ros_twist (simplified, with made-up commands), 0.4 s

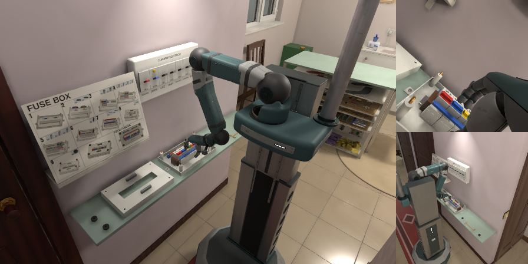R 63 -367 109, 1 -29 -96, 0 -96 29, 54, tips 15 12 125, 21 81 126, 4 81 125. Base. Camera 836 338 936, -63 -54 -56, -66 75 3

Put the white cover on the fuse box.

twist: {linear: {x: 0.012, y: 0.000, z: 0.006}, angular: {x: 0.00, y: 0.01, z: 0.00}}
gripper: {position: 0.054}
thumb: {thumb_x: 0.000, thumb_y: 0.000, thumb_z: 0.000}
index: {index_x: 0.000, index_y: 0.000, index_z: 0.000}
middle: {middle_x: 0.000, middle_y: 0.000, middle_z: 0.000}
cmd_vel: {linear: {x: 0.292, y: 0.000}, angular: {z: -0.003}}
